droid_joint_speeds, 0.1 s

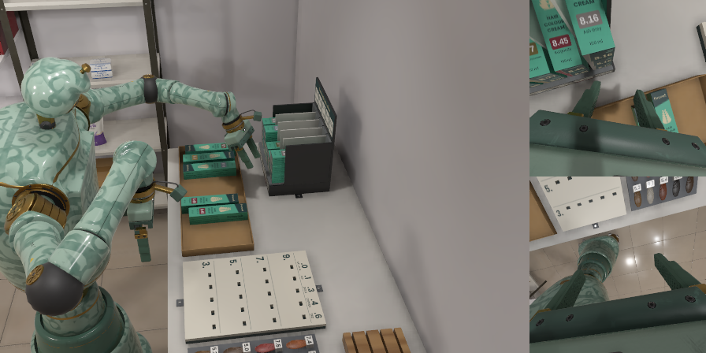R joints 137 69 -94 133 -105 132 -161, 301 -280 307, 0 0 -100, 0 -100 0, 110. L joints 80 51 -72 95 96 -80 37, 596 255 123, 42 -22 -88, -47 -88 0, 54. Torso joints 333. Base. Camera 439 -1199 1140, 11 80 -60, 99 -13 1

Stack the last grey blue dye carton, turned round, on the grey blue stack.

[0.00, 0.00, -0.01, -0.01, -0.01, 0.00, -0.01, 0.00, -0.13, 0.02, 0.24, -0.65, 1.26, -0.51, -2.51, 0.51, 0.000, 0.000, 0.000, 0.00]
